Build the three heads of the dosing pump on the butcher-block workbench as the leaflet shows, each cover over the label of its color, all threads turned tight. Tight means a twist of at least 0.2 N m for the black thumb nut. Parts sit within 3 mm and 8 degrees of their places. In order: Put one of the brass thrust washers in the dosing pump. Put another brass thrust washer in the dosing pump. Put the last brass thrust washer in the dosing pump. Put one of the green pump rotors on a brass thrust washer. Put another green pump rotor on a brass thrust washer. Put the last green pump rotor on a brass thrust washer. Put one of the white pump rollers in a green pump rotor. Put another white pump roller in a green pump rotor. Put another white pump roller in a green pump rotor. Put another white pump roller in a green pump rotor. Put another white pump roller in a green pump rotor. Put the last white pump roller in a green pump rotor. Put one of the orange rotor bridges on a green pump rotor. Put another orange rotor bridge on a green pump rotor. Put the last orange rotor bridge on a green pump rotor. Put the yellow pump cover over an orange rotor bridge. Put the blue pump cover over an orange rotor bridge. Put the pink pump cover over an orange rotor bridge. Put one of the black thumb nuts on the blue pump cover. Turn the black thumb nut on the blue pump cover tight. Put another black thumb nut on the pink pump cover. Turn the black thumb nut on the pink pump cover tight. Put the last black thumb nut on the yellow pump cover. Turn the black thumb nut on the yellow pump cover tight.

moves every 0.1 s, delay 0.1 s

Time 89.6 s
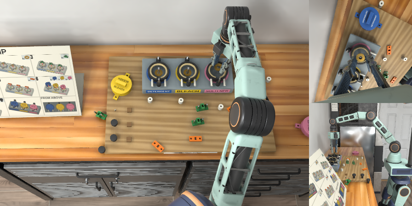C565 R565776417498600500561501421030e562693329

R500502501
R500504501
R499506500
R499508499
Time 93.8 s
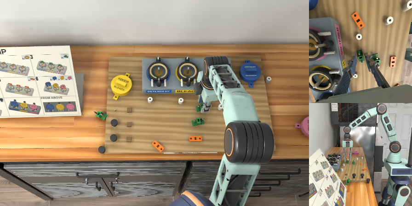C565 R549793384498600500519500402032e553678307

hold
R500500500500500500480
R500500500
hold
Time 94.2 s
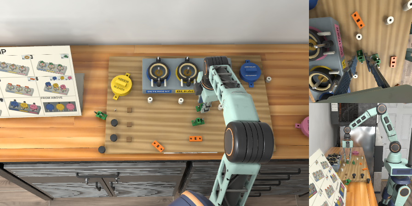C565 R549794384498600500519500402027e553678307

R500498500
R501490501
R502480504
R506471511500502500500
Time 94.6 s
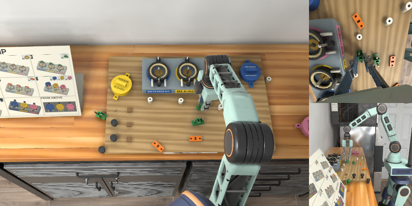C565 R550791384498600500519500402021e553677306

R509464519500504500500
R512459525500504500500
R514459529500505500500
R517465535500506500500
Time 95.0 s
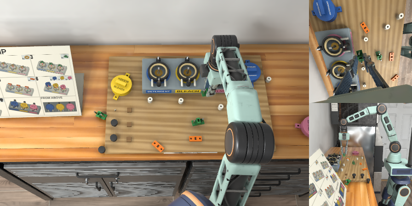C565 R554774393498600500515501401021e554678307

R518474539500507500500
R516488537500506500500
R514499531500505500500
R511507525501504500500
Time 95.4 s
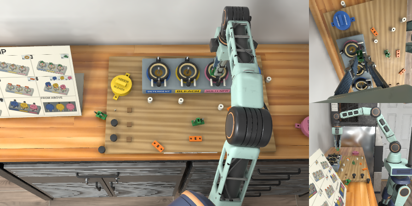C565 R561765409498600500505500400021e556684319

R509511521501504500500e507515518
R505514514e506511513
R503517508
R501511503
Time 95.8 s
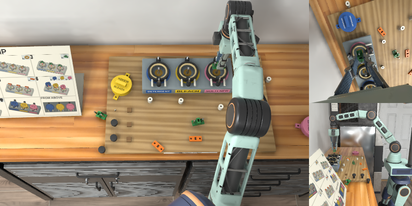C565 R564770416497600500501500400021e559691328

hold
hold
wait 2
R500501500500501500500
R501502500
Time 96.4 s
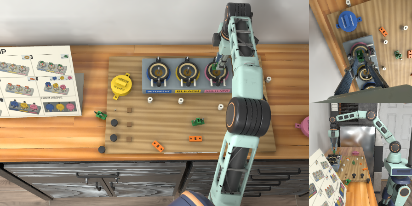C565 R565772417497600501501501400021e559692328

R501504500
R500506500
R500509500
R500512500
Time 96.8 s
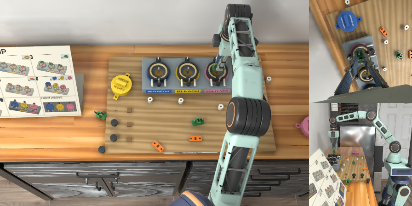C565 R565774417497600501500501400021e559692328

R500513500
R499514500
R499511500
R500507500
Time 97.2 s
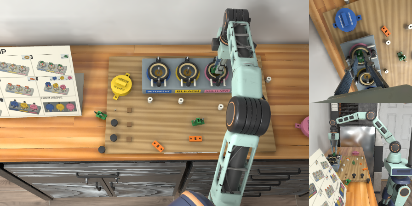C565 R565779417497600501500501400021e559693329

R500503500
hold
hold
hold
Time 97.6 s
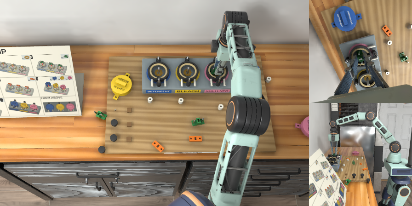C565 R565781417498600501500501400021e559693330

R500500500500500500510
hold
hold
R500498500
R500491500
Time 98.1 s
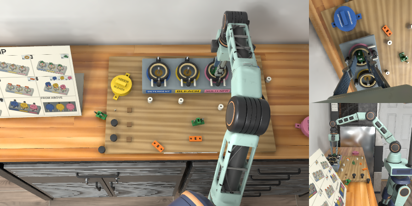C565 R565781417498600501500501400031e559693330

R500483500
R499479497
R498479493500499500500
R495487486500498500500
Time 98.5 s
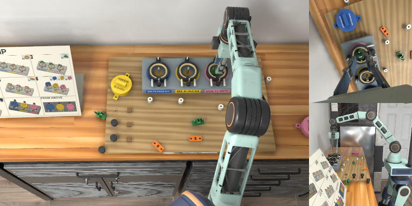C565 R564775416497600501500501400031e559692328

R491496478500497500500
R486504468499496500500
R483511459499496500500
R482515456500495500500
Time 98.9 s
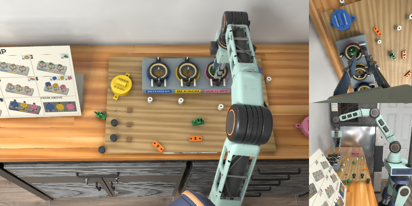C565 R561772407498600501504501400031e557685319

R482516457500495500500
R482517457499495500500
R481518457499495500500
R482517458499495500500
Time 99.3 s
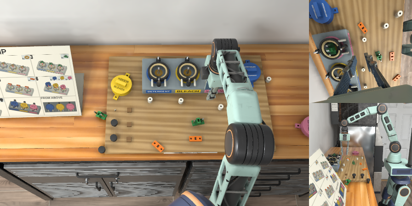C565 R553779388498600501512501401031e553676304

R483515461499496500500
R487512470499497500500
R492508480499497500500
R496504490
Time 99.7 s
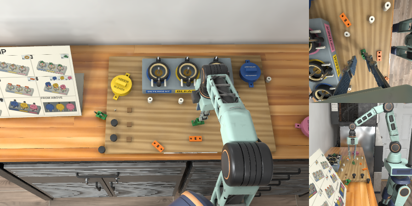C565 R545786371499600501518501402031e549673293

R499501497
hold
hold
R500505500
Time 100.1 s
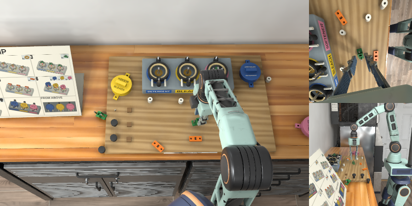C565 R544787369499600500519500402031e549672291

R500509500
R500512501
R500512501
R500510500
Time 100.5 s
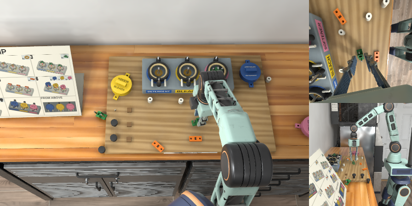C565 R544790369499600500519500402031e549673294

R500506500
R500503500
hold
hold
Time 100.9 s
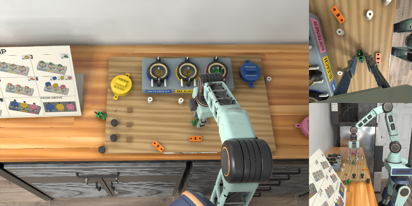C565 R544793369499600500519500402031e550673295

hold
R500500500500500500480
hold
hold
R500498500
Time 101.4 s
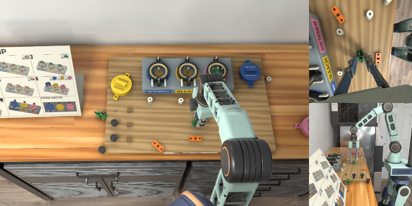C565 R544793369499600500519500402028e550673295

R500493502
R499486506500501500500
R498480515500502500500
R496475526500503500500
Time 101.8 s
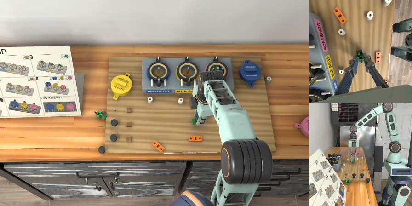C565 R544790370499600500519500402021e549673295

R495473534500504500500
R494472537500504500500e505507520
R493470538500505500500
R494471539501505500500
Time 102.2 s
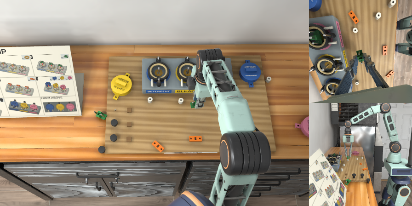C565 R542778383498600499514500401021e550675301

R492476542501504501500
R492482542501504500500
R494491537500504500500
R494497529500504500500
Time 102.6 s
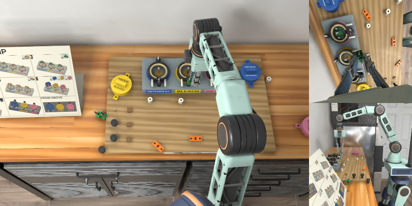C565 R539768401498600499507500400021e550681315

R495503526501503500500
R495508524501502500500
R496512520501502500500
R497513513
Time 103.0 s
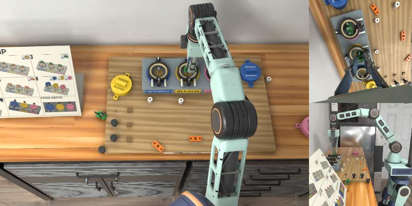C565 R537768413498600499502499400021e549689326

R499507505
R500502501
hold
hold
